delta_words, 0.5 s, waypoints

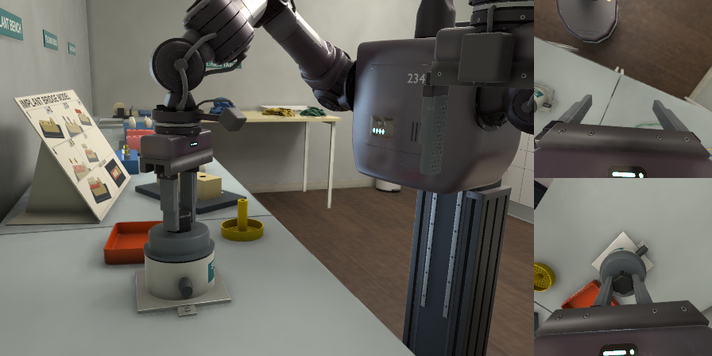R -118 202 610, 0 100 -1, -37 0 -93, 33. L 196 80 380, 0 100 0, 58 0 -81, 110. Base. Camera 310, 1 23 97, 100 -2 0

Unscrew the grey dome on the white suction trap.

R down 1 away 1 ccw 8 open 13 L right 0 B500500500
